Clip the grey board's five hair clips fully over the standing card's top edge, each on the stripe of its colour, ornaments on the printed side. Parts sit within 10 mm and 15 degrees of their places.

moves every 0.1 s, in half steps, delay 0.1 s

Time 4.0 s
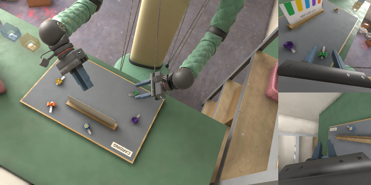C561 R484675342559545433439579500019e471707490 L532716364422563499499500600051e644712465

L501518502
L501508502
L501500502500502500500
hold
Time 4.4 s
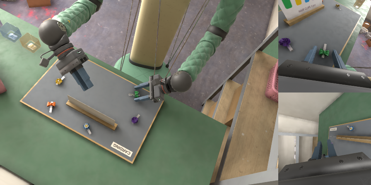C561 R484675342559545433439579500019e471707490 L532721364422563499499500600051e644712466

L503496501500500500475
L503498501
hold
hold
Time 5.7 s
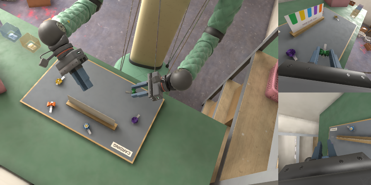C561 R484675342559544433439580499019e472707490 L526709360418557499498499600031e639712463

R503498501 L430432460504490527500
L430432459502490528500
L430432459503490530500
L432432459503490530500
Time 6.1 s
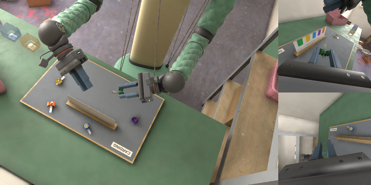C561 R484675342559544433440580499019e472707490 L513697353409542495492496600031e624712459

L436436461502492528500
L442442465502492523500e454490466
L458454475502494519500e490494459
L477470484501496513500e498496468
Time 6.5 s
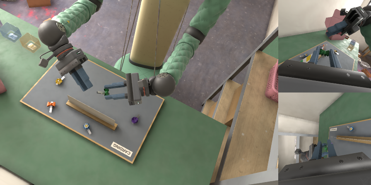C561 R484675342559544433440580499019e472707490 L497683344403523490487491599031e610710455

L490484493
hold
hold
hold
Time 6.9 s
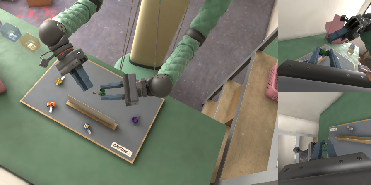C561 R484675342559544433439580499019e472707490 L495681342402519489487490599031e610710451

hold
R504498500
R515506495
R524512491502500499500
R525514488
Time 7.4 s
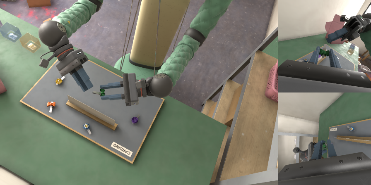C561 R485676342559544433439580499019e472707490 L495681342402519489487490599031e610710451

R522512490
R515508495501500502500
hold
hold
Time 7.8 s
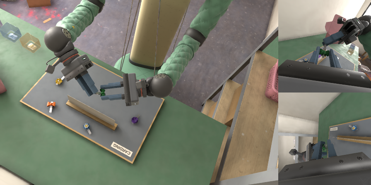C561 R489679339559545433440580500019e475708489 L495681342402519489487490599031e610710451

R502496504500500500482
hold
hold
hold
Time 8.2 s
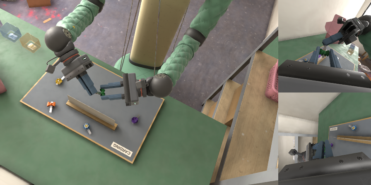C561 R489679340559545433439580500004e475708489 L495681342402519489487490599031e610710451

hold
hold
L503496501498500501514
hold
hold
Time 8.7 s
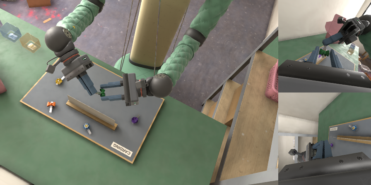C561 R489679339559545433439580500003e475708489 L495681342403519489487491599045e610710451

hold
R497498499498500501500 L508496503
R489500496497496503500 L520492504
R493502494493490508500 L533486500503500501500
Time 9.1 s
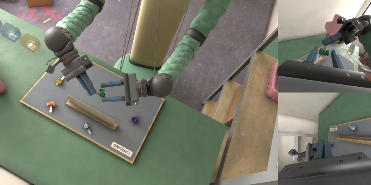C561 R488679339559545433439579499003e474708489 L496681342402519489487491599045e610710451

R507500492487482515500 L545480492508502498500
R519500489482476519500 L546472476515506495500
R525500486481474522500 L539464460521510493500
R525500486481472522500e470490470 L527460450523512492500
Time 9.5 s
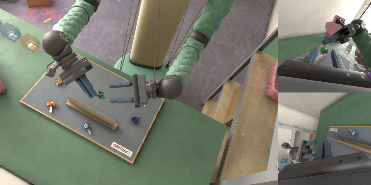C561 R490680337563545437432571483003e469706487 L504677339403522493489484598045e614710448

R523500487481472520500 L522462448524514491500
R522500490481472520500 L518462450526512490500
R524500491481472522500 L518460450526512490500
R524500491481472522500 L518458450524512491500
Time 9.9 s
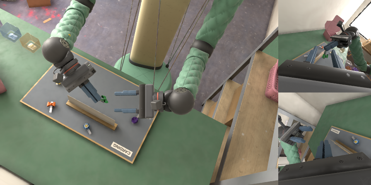C561 R494681334568547444428557460003e462704482 L508669328404528506496466594045e615706429

R524500489481474520500 L520460449525512493500
R524500489481474520500 L520460449525512493500
R524500489481474522500 L518460450524512491500
R523500487481472522500e478484457 L518460452524512491500
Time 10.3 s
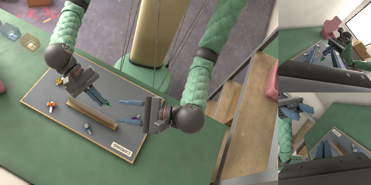C561 R499682331571551451431539440003e456701476 L511661316407532520502450586045e614698410

R524502489483472521500e482486457 L516466459521510493500
R524500489481472522500 L515470466517508494500
R522500490481472522500 L511478477511506495500
R520502491481474520500 L508486488507502497500
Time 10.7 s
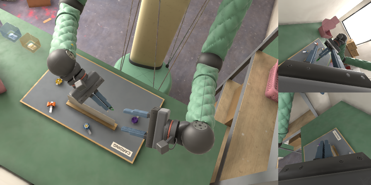C561 R503683328572556458440520423003e451698469 L514656308411533531504437578045e612690396

R518506492482474519500
R515510495485478516500 L503496503500500500500
R508514498488484512500 L502496504
R504512500493492508500
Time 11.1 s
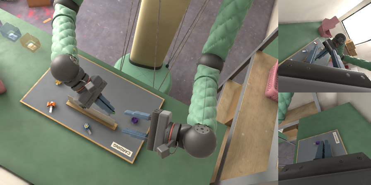C561 R506685326571560464453503412003e446694463 L515654306411533532504436577045e612688393

R503504501497496503500
hold
hold
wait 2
R503510503
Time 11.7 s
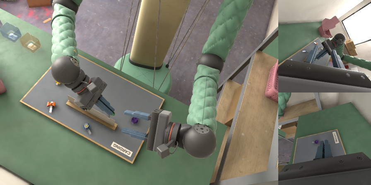C561 R506686326571561465455500411003e445694463 L514654306411533532504436577045e612688393

R503524503e513508499
R502536504e516510501
R501536502e513508500
R501530502501500502500e508502498
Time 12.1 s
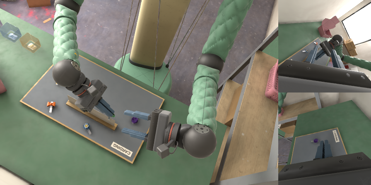C561 R506692326571561465455500411003e447695465 L514654306411533532504436577045e612688393

R503522501501500502515
hold
R501502502
hold
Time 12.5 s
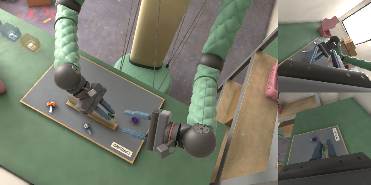C561 R506696326570562465455500411018e448696466 L514654306411533532504436577045e612688393

R501494502
R501482502
R496474502500498500500
R472492497500492500500
R448518493501484502500
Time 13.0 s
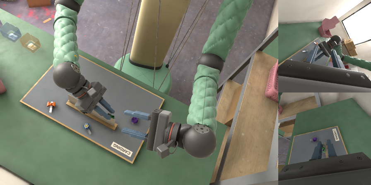C561 R506694326571562465456500410018e447695465 L514654306411533532504436577045e612688393

R432542492501478502500e473480471
R430552491501478502524e479482470
R437556492500478500500e484484470
R446550492498482501500e487482467
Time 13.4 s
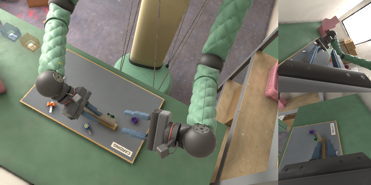C561 R493702324574562475468501405019e441691462 L514655306411533532504436577045e612688393

R466542498499488503500e494490474
R483532501501492502500
hold
R500502500
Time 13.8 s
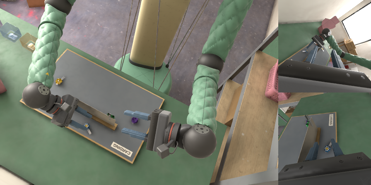C561 R484711323576563483478500402042e439689459 L514654306411533532504436577045e612688393

hold
hold
R503504501498496501500
R501514502498492501500
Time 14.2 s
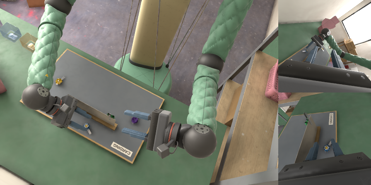C561 R484712323576563483478501402042e439689458 L514654307411533532504436577045e612688393

R500528500499490503500
R500534500499492503500
R503530501500494500500
R502520504500498500500
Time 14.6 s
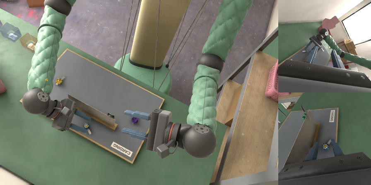C561 R484717323576563487484499401042e439689456 L514654306411533532504436577045e612688393

R501508502
hold
hold
R503498503500500500480
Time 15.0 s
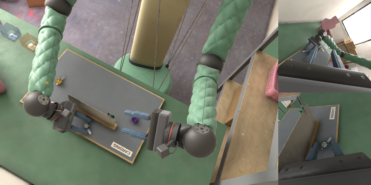C561 R484721323577563488485499401042e440689456 L514654307411533532504436577045e612688393

hold
hold
hold
R500492500 L503498503500500500473
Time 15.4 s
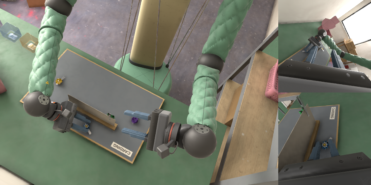C561 R484721323577563488485499401028e440689456 L514654306411533532504436577045e612688393

R499478494
R499458489498502501494e505496478
R514434487488508499500 L501498502500502500500
R529416487479516497500
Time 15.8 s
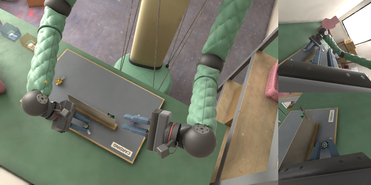C561 R484716321576563487484498401028e439688455 L514655306411533532504436577018e612688393

R544412491471520494500
R548416493468522493500e537530531
R548418495468524493500e546534532 L503496503
R550416494466524494500e551534529
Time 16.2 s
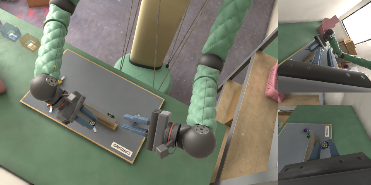C561 R492698319575555463470479407028e443692462 L514655307412533533505436577018e612688393

R548420495467524495500e551530525
R548420495469522495500e557530522
R548416495468524493500e563532517
R547418498468522493500e567532515
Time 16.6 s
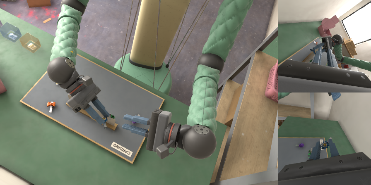C561 R502682317569541440454461420028e453699469 L514655307412533533505436577018e612688393

R547420500468522493500e572530513
R542422500469522495500e574526508
R532438498476518496500e562520500
R524460500486512498500e544514495
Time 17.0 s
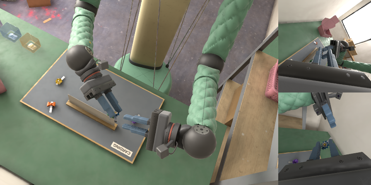C561 R509667317560525424442449437028e467705473 L514655307412533533505436577018e612688393

R512478501493506499500e523506492
R505490502
hold
hold
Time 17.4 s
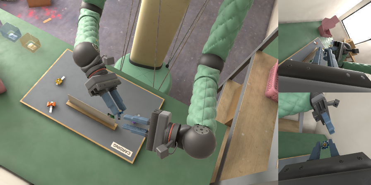C561 R512662316556519419438445444028e473707474 L514655306412533533505436577018e612688393

hold
hold
L505496502
R505498502
L503496503
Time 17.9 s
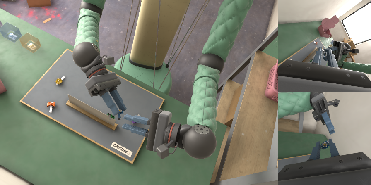C561 R512662317556519420438445444028e473707474 L515655307412533533505436577018e612688393

hold
hold
L493506510501500502500
L483514517
L481516520
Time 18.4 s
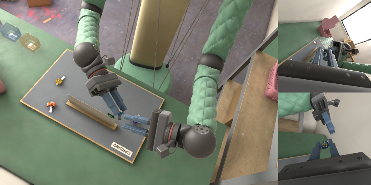C561 R513662317556519420438445444028e473707474 L514655307412533533505436577018e612688394

L485510516
L493504510
hold
hold
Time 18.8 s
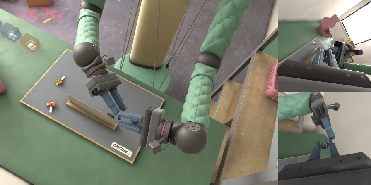C561 R512662317556519420438445444028e473707474 L510658310412533533505436576018e610690396

L503496501501500502482
L503496501
hold
hold
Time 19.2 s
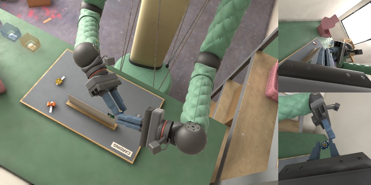C561 R513663316556520420438445443028e473707474 L510658310411532534506435576003e610690396

hold
hold
R502496504498500501510
R502496504498500501505
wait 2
R498494510 L504498500
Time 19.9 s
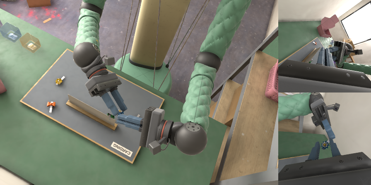C561 R512662317556519420438445444033e473707474 L510658310411532534506435576003e610690396

R488492521 L508502494497502499500
R472498539503498505500 L505506496493504499500
R456512553509494514500 L493512510489506501500
R451524556513490523500e419474529 L482518524485510500500
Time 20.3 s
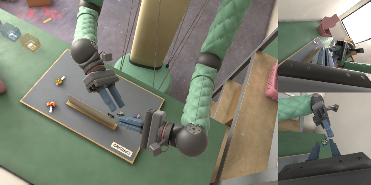C561 R509662321556521420439445443033e470706478 L511659309412533534506437577003e611689395

R449534552515488528500e414466518 L476522533480512500500
R453540546519486531514e413462512 L472524535478514499500
R456542543519486531500 L472526535477514502500
R457542540517486532500 L472524535477514502500
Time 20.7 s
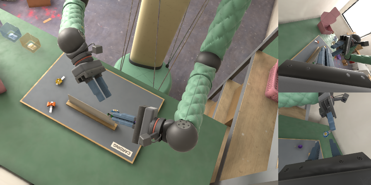C561 R499669331557539428455442433034e453700485 L506664314415538536513447584003e611690397

R455542541517488532500 L473526537477514502500
R456538543519488531500 L473522537478514499500
R452540544519488531500 L471524538478514499500
R451540542517486532500e437456503 L470524536477514502500
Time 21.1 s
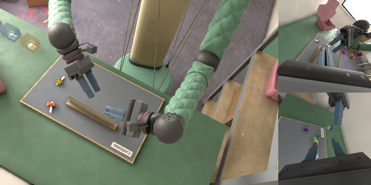C561 R489678340552560439474443422047e436691488 L500670322418543538522462590003e610691399

R451540542517486532500 L472526535477514502500
R454538543519488531500 L472524535478514501500
R452540544519488531500 L472524535478512499500
R451540542519488531500 L473524537476514500500
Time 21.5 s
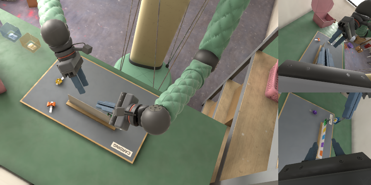C561 R478687348542577452494450414047e423681491 L493676329422549539531477592003e610692401

R451538542517488532500e455460499 L474524534477514502500
R450536543517488532500e459462497 L475524531478512501500
R450536545519486531500e461460496 L479524525483510501500
R450534543518488529500e464460494 L490518516487508500500
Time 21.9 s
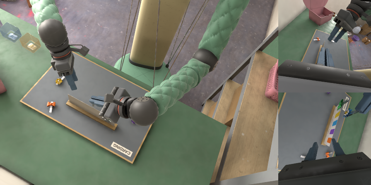C561 R468696357526590466512462408047e412672493 L487682335425555537540493591003e610693402

R450536543517488532500e467462495 L498518510489506501500
R450536543517488532500e469464495 L502512504494504501500
R450534541519486531500e472466493
R452532540518488529500e478472490
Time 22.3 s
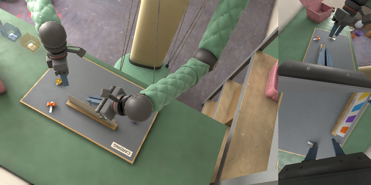C561 R457704366508597479527478406047e405663493 L485686337427557537545500590003e611694403

R459532535515488528500e485482487
R471528527514490525500
R486520513511492519500
R496512506506496513500
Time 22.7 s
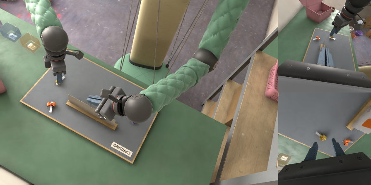C561 R448711373490599490538495408047e401658492 L485686337427557537545500589003e610694402

hold
R503498501501500502500
R503496501
hold
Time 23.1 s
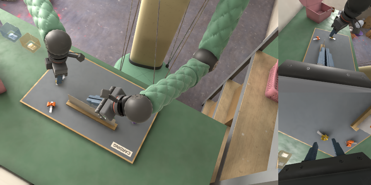C561 R447713373484599493540500408047e401658491 L485686337427557537545500589003e610694402

hold
hold
R501496502
hold
L501498502
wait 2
R502508499500496500500 L503508501
R502520499500492500500 L503522501
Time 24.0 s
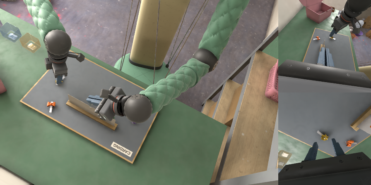C561 R447713373484599493540500408047e401658490 L485686337427557537545500589003e610694402

R502532499500492500500 L503534503
R503534501498494501500 L503538503498500501500
R503526501 L503530503
R501518502 L503520501
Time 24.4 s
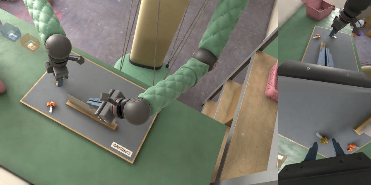C561 R447719372485599493544500410047e401659491 L485692337427557537545500589003e611695404

L503508501
R503500503
hold
R503498503500500500476 L501496502500500500515
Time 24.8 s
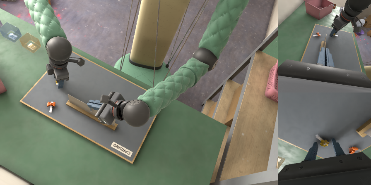C561 R447722372485598492545500410047e402659491 L485696337427557536545500589003e611695405

Re509510496
hold
L503496503
hold
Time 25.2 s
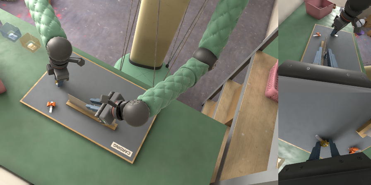C561 R447722373485599492544500410029e403660491 L485696337427558536545500589018e611695405

hold
R501486502500500500493 L503492501
R501468502500500500504 L503482501
R505446497499504498500 L504468498500498500500
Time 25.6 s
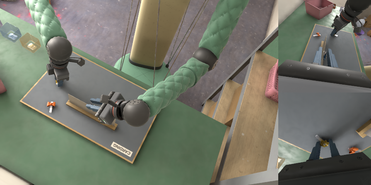C561 R447722373485599492544500410029e402660491 L485696337427558536545500589018e611695405

R515428489498512492500e501502479 L506458493503492501500
R523426483498522486500e511516477 L509456487505484502500
R528440476498528481500e522528476 L513460481507478501500
R531456472497530479500e528536476 L516464477509476500500
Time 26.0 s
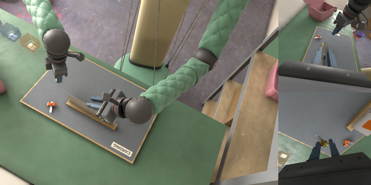C561 R449709371490599492537497407029e402659489 L486689336425557533540499592018e611695405

R531466472496530478500e532538479 L517466475509476500500
R532474474496530478500e534540482 L515472475509476500500
R531472472496532478500e537540481 L515470475509474500500
R531474472497532479500e539542480 L516470477510474502500
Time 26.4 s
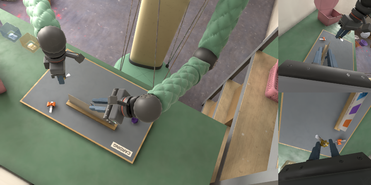C561 R454703365502600491518491402029e408666486 L488683331420555525525493597018e611696406

R531474472495532480500 L518470476510476502500
R531474472494530478500 L516470477509476500500
R531474472496530478500 L517470475509476500500
R531476472496530478500 L517470475509474500500
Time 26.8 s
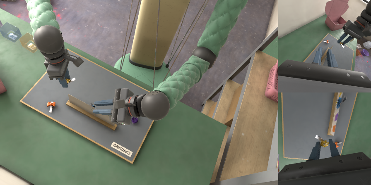C561 R461697358516598485490487401029e415674483 L491677325416553512505486599018e611697409

R530478470496532478500e548542480 L517472475509474500500
R529478471495532480500e551542481 L518472476507476501500
R530478470495532480500e552540480 L518472476507476501500
R530478470497530479500e551536481 L517472479507476501500
